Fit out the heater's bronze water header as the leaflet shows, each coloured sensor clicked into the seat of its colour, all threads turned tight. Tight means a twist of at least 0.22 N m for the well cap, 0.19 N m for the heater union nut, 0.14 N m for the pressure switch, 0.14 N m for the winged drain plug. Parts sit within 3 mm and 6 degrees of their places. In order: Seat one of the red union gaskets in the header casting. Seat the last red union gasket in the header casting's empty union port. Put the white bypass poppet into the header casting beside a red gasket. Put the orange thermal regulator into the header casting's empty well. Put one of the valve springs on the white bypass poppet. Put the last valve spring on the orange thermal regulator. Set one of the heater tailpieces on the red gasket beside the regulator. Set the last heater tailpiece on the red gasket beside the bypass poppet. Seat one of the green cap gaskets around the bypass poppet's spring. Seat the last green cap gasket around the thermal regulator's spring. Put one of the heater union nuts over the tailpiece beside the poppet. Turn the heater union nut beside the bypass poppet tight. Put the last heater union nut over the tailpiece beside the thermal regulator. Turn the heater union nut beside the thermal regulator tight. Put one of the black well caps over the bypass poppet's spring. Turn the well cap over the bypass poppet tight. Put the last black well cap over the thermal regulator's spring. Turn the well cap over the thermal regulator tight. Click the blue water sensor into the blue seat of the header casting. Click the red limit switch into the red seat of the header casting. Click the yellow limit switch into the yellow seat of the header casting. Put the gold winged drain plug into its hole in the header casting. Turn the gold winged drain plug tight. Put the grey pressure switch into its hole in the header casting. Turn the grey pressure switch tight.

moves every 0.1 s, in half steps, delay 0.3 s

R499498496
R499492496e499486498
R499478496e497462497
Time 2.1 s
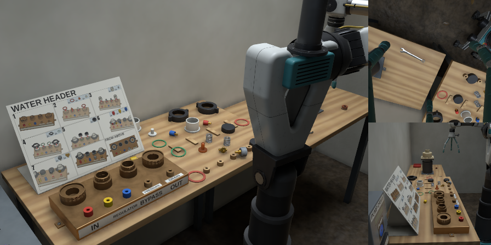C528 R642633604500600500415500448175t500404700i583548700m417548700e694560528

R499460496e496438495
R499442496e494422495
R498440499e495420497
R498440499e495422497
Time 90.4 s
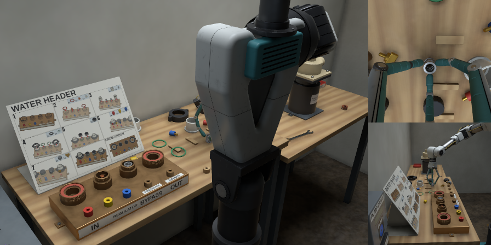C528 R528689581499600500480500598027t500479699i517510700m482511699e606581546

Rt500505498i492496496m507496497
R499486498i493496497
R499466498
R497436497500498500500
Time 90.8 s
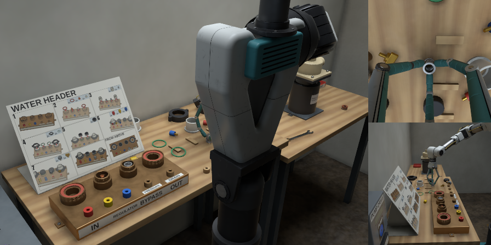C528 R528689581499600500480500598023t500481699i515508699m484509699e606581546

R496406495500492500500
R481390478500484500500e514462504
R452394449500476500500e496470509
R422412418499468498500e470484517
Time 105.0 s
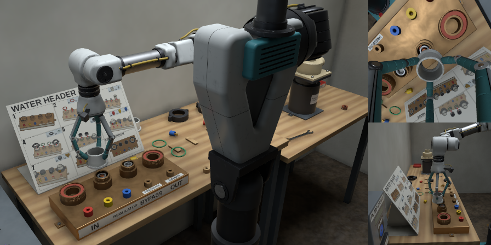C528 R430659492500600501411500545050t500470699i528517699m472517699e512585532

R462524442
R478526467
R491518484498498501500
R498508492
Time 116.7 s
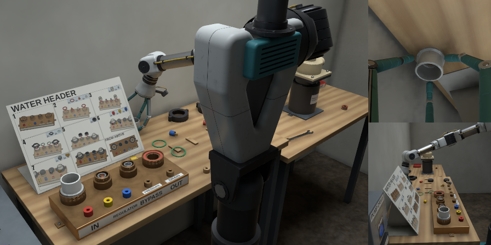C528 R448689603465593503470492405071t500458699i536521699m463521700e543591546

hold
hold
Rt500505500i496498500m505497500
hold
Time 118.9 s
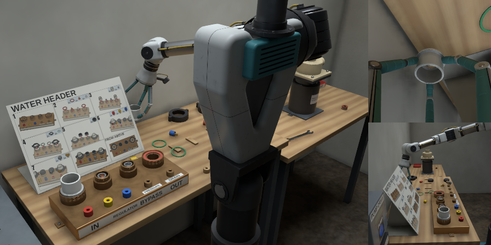C528 R453670599465594500480493402052t500468699i529517699m472516699e559580553

R610500368498456499500e622488490
R587504356498456499500e600492486
R556504342498456499500e569498486
R525504335498456501500e537502491
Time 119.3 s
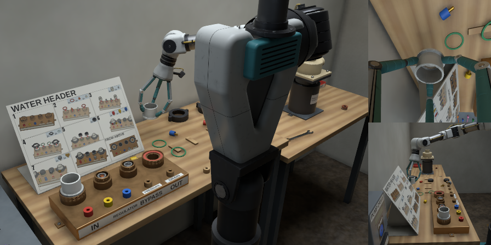C528 R471665585468594493501493400052t500468699i529517699m472516699e577577554

R497504332498458501500
R478502338496458501500
R467500351497462503500
R468500370497466503500
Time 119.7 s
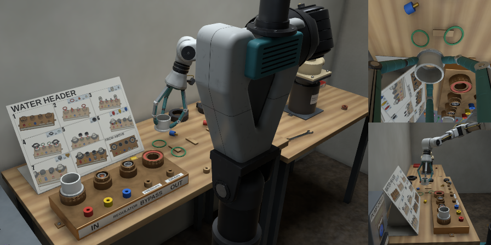C528 R483666557471594484528493404052t500468699i529517699m472516699e591576552

R473502391499472502500i481487494m519486494
R479500414498478501500
R485500440498486501500
R491498467498492501500
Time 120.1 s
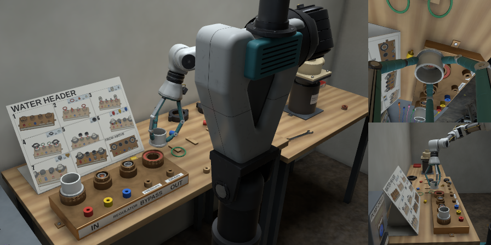C528 R478667534473594477547492412052t500468699i529517699m472516699e586580552

hold
hold
hold
hold
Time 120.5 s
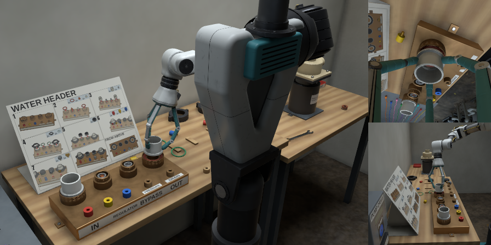C528 R476667524475593475554492416052t500468699i528517699m472516699e583581553

hold
hold
R499498498
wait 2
R497508497505500496500
R494516495508500493500
R494524495
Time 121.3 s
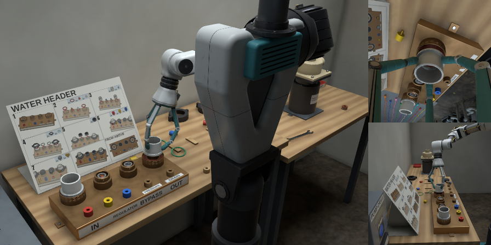C528 R476667524475593474555491417052t500468699i528517699m472516699e583581553

R497524497
R499518496
hold
R501502498
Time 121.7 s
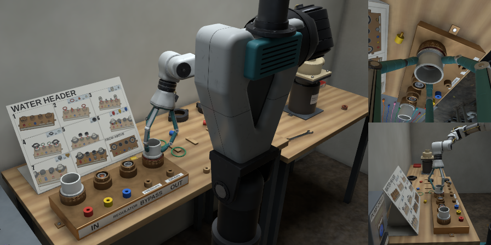C528 R475671525478595477554493416052t500468699i528517699m472516699e580583552

hold
Ri482486494
hold
R499498498
hold
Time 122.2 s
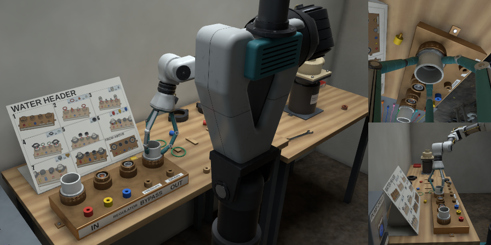C528 R475672524478595477554493416052t500468699i528517699m472516699e580583552

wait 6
Rt500511498i487490497m514491497
Rt500503499i496497499m504497499
R499500498t500499500i501500500m499500500
Rt500499500i501501500m499500500
Rt500498500i501501500m499501500
Rt500498500i502501500m498501500
Rt500494500i506502500m494503500
Rt500493500i508503500m494504500
Rt500495501i508503501
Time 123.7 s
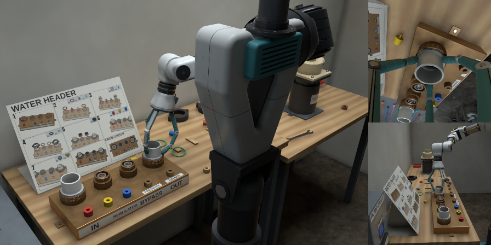C528 R475672525478595477554493416057t500465699i530519699m470517699e580583552

Ri502501500
Rt500499500
hold
R501494496i499500500
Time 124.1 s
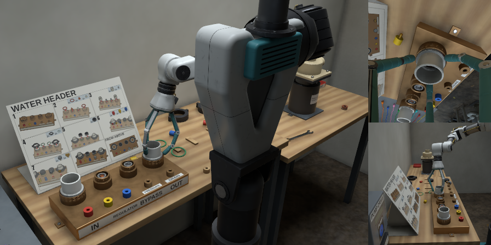C528 R475672525478595477554493416072t500458700i538522699m464521699e580583552

R501488496
R501478498
R499462498
R499448496
R499436496
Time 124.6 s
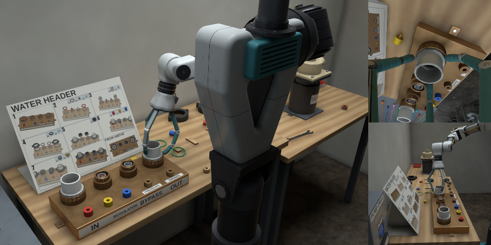C528 R475671524478595478554493416072t500458699i537521699m464521699e580583552

R501434496
R501450496
hold
hold
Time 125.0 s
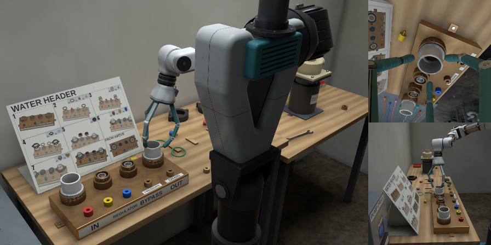C528 R475662524478595478554493416071t500458699i537521699m464521699e581579553

hold
hold
Rt500499501i501500501m499500501
Rt500491502i508505502m491505502
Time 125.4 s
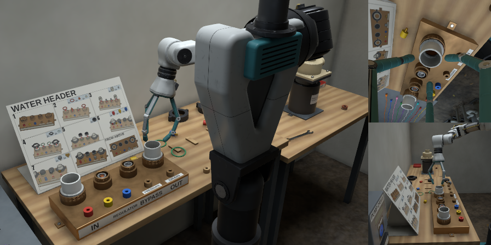C528 R475658524478595477554493416072t500458699i537521699m464521699e581578554

Rt500473504i524513504m476513504
Rt500460501i537521501m463521501
Rt500461498i536521498m464521498
Rt500474496m478513496
hold
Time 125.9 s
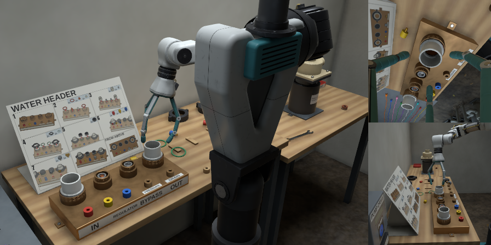C528 R475658524478595477554493416128t500429703i561535703m439535704e581578554

hold
hold
R504496507502498499500t500504500i498499499m503499500
R509496516504496499500t500510500i493496499m507496500
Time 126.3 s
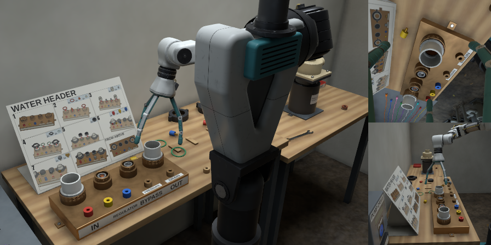C528 R475658524478595477554493416175t500403699i583548700m417548700e581578554

R517496530506494498500t500513501i491494500m510494500
R522496541508494500500t500513500i490494500m509494500
R530494554510492499500t500512500i490494500m509494500
R535494563510490499500t500511500i490495500m510495500
R542494573512488497500t500512500i490494500m510495500
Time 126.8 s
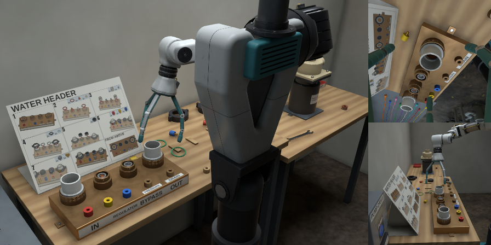C528 R478658529479596479556494418153t500418700i573542700m428542700e583577554

R544494579513486496500t500512500i490494500m510495500
R547496584513486496500t500511500i490494500m509494500e537474498
R547498584513486496500t500512500i490494500m509494500
R548504586513486496500t500512500i490494500m510494500
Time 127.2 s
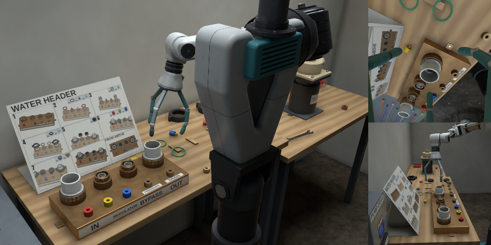C528 R484658541481597484561499421123t500434700i559534700m440535700e588574553

R547516582515486496500t500512500i490494500m510494500
R543536575515486496500t500512500i490494500m510494500
R535554563515486496500t500512490i490494498m510494500
R522574541513486496500t500512479i490494488m510494491
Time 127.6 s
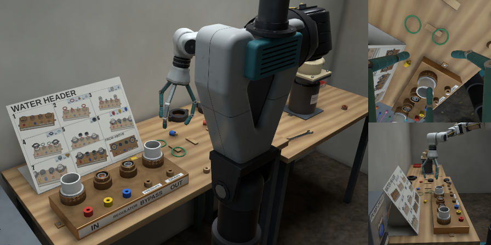C528 R492659555484598490568503426093t500450700i546527700m453527700e593571553

R512584521513486496500t500512470i490494478m511494481
R504588505513486496500t500511479i490494472m510494471
R501584498513486496500t500511490i491495481m509495478
R501578496512490497500t500510498i491495491m508495488
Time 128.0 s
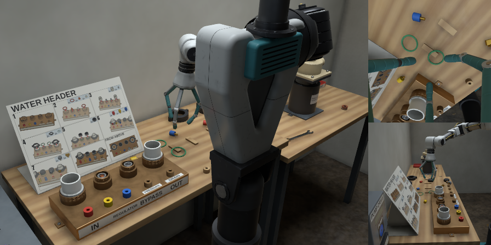C528 R497670564487599496573507432058t500467678i531518687m468518690e594574552

R499570496508494498500t500505500i492496498m508495497
R499560496t500505500m505497499
R499550496502498499500i495498499m505498499
R499540496t500503498i497498498m504498498e489512499
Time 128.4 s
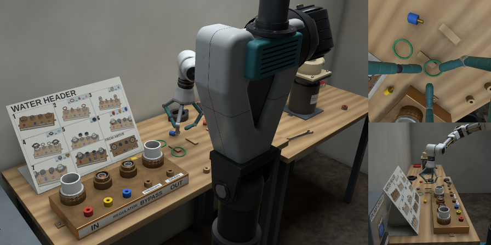C528 R497683565489599501578509438031t500480668i520511668m479511668e590580551

R499530498t500509495i490494494m511494494
R501518498t500501500i499499500m501499500
Rt500497502i502501502m498501502
hold
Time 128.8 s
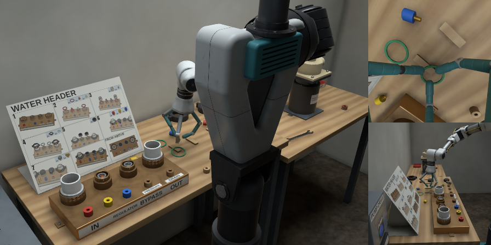C528 R497691565490599501578509438017t500485665i513508665m487508665e588583551

Rt500498501
hold
R499498498
R499504498499500498500
R501514498499502496500
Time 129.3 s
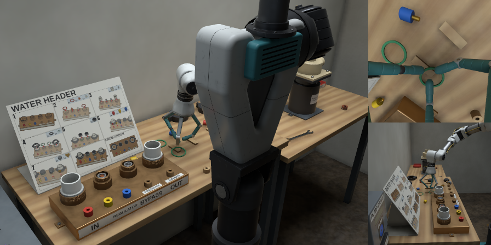C528 R497692565489599502578509438022t500483667i515509667m485509667e588583551

R501524496
R503534495501502496500
R501534496501500498500
R501530498
R499520498
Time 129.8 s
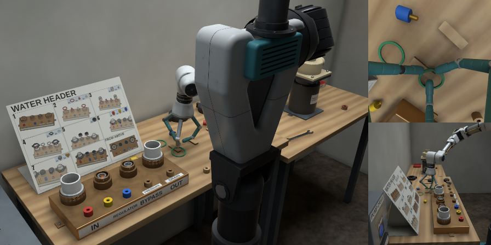C528 R497696565491600501578507438022t500483667i515509667m485509667e586585551

hold
hold
hold
Rt500503500i498499500m502499500
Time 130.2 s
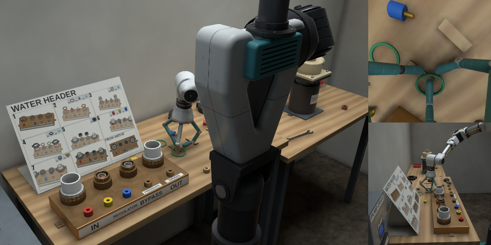C528 R497700565492600501578507438022t500483667i515509667m485509667e585587550

Rt500505500i496498500m504498500
hold
Rt500505500i496498500m504498500
Rt500504501i496498501m504498501
Rt500504501i496498501m504498501
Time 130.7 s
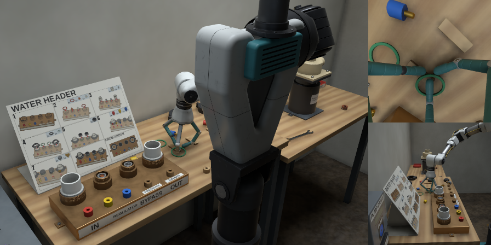C528 R497700565492600501578507438014t500487667i512507667m488507667e585587550

Rt500504500i496497500m504498500
Rt500505500i499499500m501499500
Rt500501499i498499498m501499499
Rt500502498i496498497m504498498
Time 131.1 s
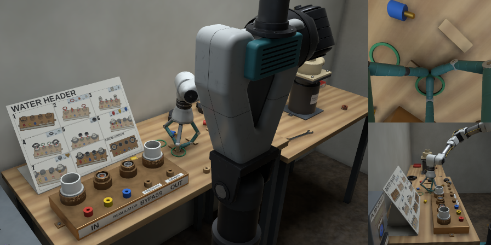C528 R497700565492600502578507438005t500492668i508505668m492505668e585587550

Rt500502497i495497496m505497497
R501496498t500503498
R501492498i495498497
R499484498
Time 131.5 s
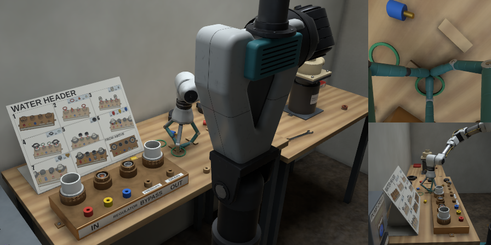C528 R497700565492600501578507438003t500494667i507504667m492504667e585587550

R499474498
R499454496
R499436496
R499426496
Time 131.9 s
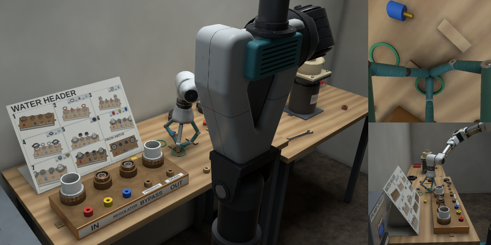C528 R498699565492600502578507438002t500494666i507503667m492504667e585587550

R499430498
R501450498
R499472498
hold
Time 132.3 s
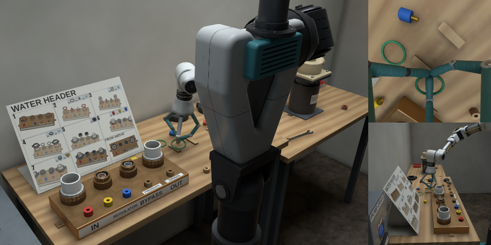C528 R497688565492600502578508438002t500494666i507503667m492504667e588582551

hold
hold
hold
R499476496
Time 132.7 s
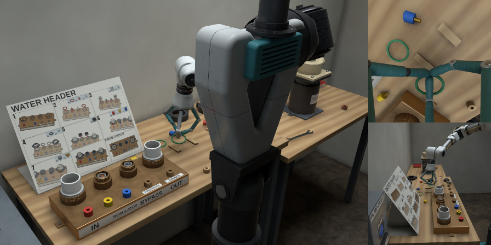C528 R497685565492600501578507438002t500494666i507503667m492504667e589581552

R496452493
R480426475499494498500
R458412450497486497500
R430418418494476495500e444476516
R410430397494468495500e415484516
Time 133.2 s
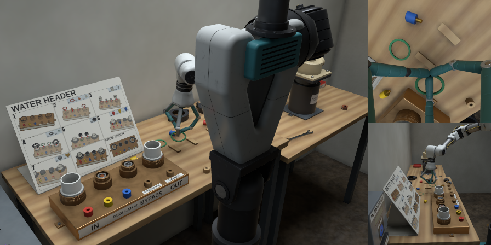C528 R497679564492600502578507438002t500494666i507503667m492504667e589579552

R396448380494464493500e393494512
R390462374494462493500e379502506
R389470370492462494500e373504499
R389476370492462494500
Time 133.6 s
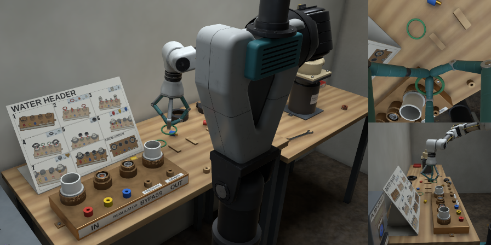C528 R484668549494600498587504451002t500494666i507503667m492504667e577576555

R392486373491464496500
R396498380491466498500
R414522398493472498500
R433542421496478499500
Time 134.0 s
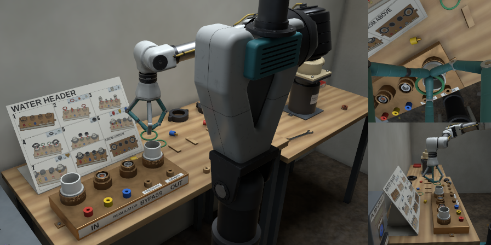C528 R466664529499600493596499470002t500494666i507503667m492504667e555577554

R461554451496486499500
R483552476498494501500
R495536491
hold
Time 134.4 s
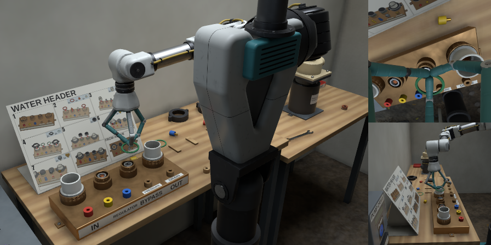C528 R455668515501599490599497483002t500494666i506503667m492504667e542580550

hold
hold
hold
R499508498496498499500
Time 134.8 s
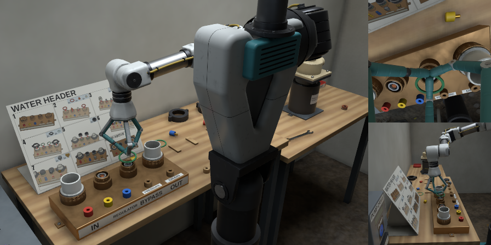C528 R454674514501599489599497485002t500494666i506503667m492504667e539584548

R499516496491498498500
R499524496489498499500
R497526497489498499500
R499522496491498498500
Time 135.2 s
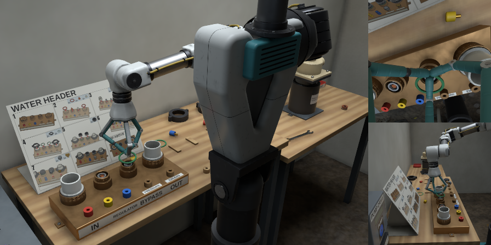C528 R454675513502599487599496485002t500494666i506503667m492504667e539585547

R499518496
R499510498
R499506498
hold
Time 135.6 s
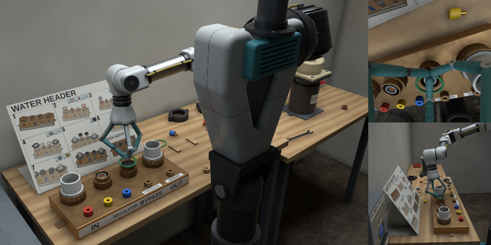C528 R453679513503598482599495487002t500494666i506503667m492504667e539587546

hold
hold
R501496498t500502499i496498498
Rt500496500i502502499m499501499
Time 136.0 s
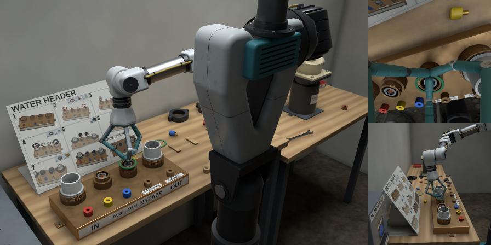C528 R453680513503598481599495487002t500494666i506503667m492504667e539588546

R501494498t500485501i512507500m490506500
R499492498t500480502i518511501m483510501
R499484496502494501500t500483501i516509501
R502474491507488504500t500491500
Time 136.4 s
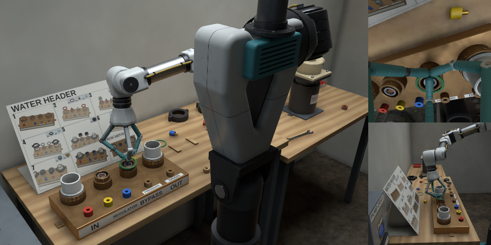C528 R454680513503598481599495487010t500488666i510505666m490506666e539588546

R507472479514472506500i503502500m497502500
R511474468523458508500e493476506
R514480461526450509500
R515486460525450507500
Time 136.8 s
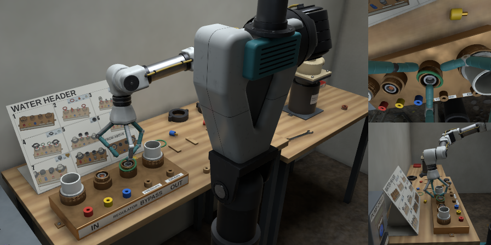C528 R454677512502599485600497493045t500471667i525514667m475514668e539586547

R511490472518464503500
R506494484
R502496493504494501500
R501498496
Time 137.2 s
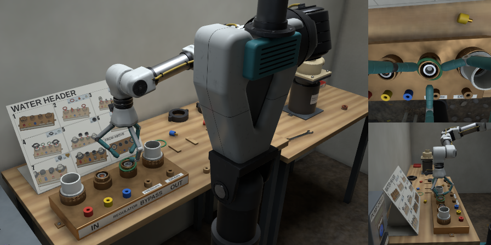C528 R456675508500600498598500519046t500471667i525515667m474515668e537583547

hold
hold
R499512498
R499524498
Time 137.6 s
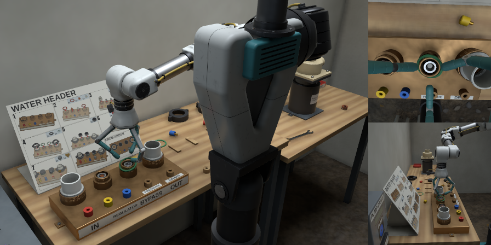C528 R456674507500600500598500521046t500471667i525515667m474515668e536583547

R501534498
R499538496
R499538498
R499538498
